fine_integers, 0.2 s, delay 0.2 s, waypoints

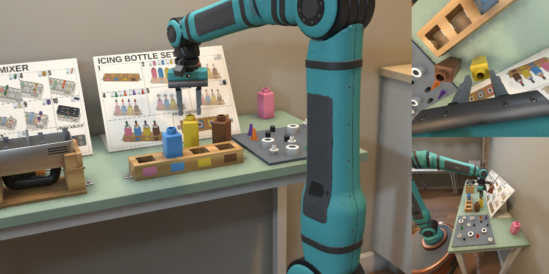R 601 -97 120, 0 0 -100, 68 73 -1, 40. Camera -494 848 506, 70 -64 -31, -68 -73 -4
60073,-9685,12007,-11444,-29233,88,4046

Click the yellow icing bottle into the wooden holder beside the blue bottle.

60061,-9725,10469,-11448,-29242,81,4046
